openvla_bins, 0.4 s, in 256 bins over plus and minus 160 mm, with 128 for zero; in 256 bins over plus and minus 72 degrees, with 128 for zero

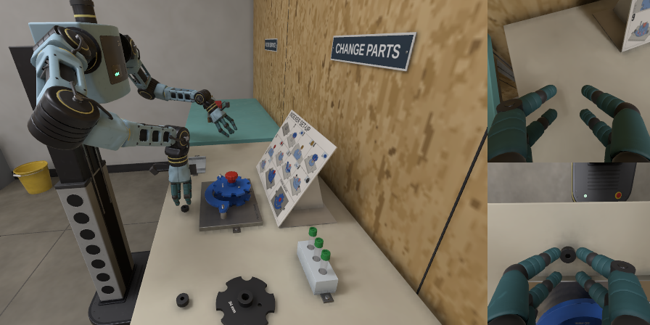R -204 121 846, 1 90 44, -12 -43 89, 19, tips 19 -18 131, 19 17 131, -19 17 131, -19 -17 131. L -66 -161 1289, 63 75 17, -27 42 -87, 31, tips 19 24 131, 19 -23 131, -19 -24 131, -19 23 131. Base. Camera 1378, -1 -90 -44

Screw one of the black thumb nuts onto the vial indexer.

128 129 127 128 128 128 44 128 128 128 128 128 128 128 128 128 128 128 128 128 129 128 128 128 128 70 128 128 128 128 128 128 128 128 128 128 128 128 128 128 128
